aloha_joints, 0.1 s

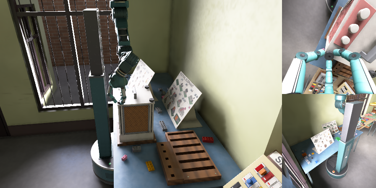R joints 87 47 58 -41 -105 -96, 36 -531 1059, 0 1 -100, 100 -4 0, 28, tips 0 -22 152, 19 11 152, -19 11 152. Torso joints 828. Base. Camera 28 -1479 1565, 12 89 -44, 99 -14 -1
[1.522, 0.820, 1.015, -0.721, -1.836, -1.676, 0.19, 0.000, -0.022, 0.152, 0.019, 0.011, 0.152, -0.019, 0.011, 0.152, 0.828, 0.000, 0.000, 0.000]

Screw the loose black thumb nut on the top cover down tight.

[1.528, 0.710, 1.235, -0.656, -1.658, -2.059, 0.19, 0.000, -0.022, 0.151, 0.018, 0.011, 0.152, -0.020, 0.012, 0.152, 0.828, 0.000, 0.000, 0.000]
